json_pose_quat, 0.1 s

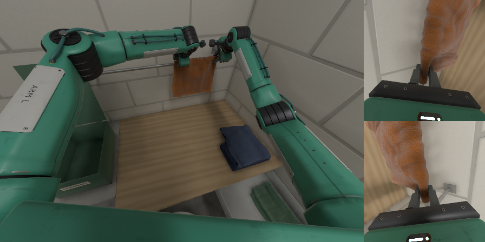R 921 -137 1276, 69 25 -68, 63 24 74, 22. L 840 74 1276, 68 26 -69, -64 -24 -73, 21. Base. Camera 141 6 1553, 68 5 -73, 7 -100 0
{"right": {"position": [0.921, -0.137, 1.276], "rotation": [0.230, 0.523, 0.752, 0.330], "gripper": 0.022}, "left": {"position": [0.840, 0.074, 1.276], "rotation": [0.328, -0.755, 0.523, -0.223], "gripper": 0.021}, "base": [0.000, 0.000, 0.000]}

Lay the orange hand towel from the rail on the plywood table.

{"right": {"position": [0.917, -0.140, 1.279], "rotation": [0.229, 0.524, 0.751, 0.330], "gripper": 0.017}, "left": {"position": [0.836, 0.072, 1.279], "rotation": [0.327, -0.754, 0.524, -0.223], "gripper": 0.016}}
